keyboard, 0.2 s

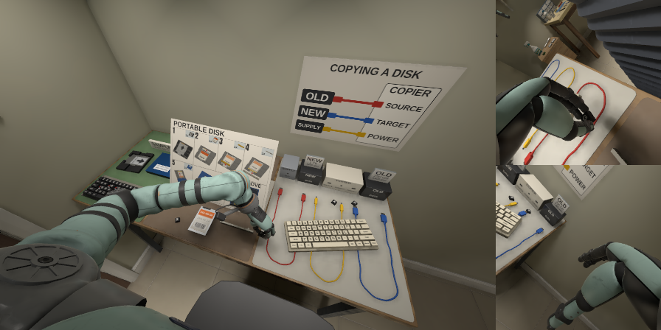R 539 386 23, 0 100 0, 32 0 95, 81, tips 13 -10 103, 18 89 104, 3 90 105. L 30 561 227, 1 100 0, -87 0 50, 12, tips 13 -27 104, 19 -52 105, 6 -51 105. Base. Head 19 43. Camera 628, -2 73 68, 100 2 0

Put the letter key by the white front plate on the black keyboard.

L> a38 r11 w12 q7 x12
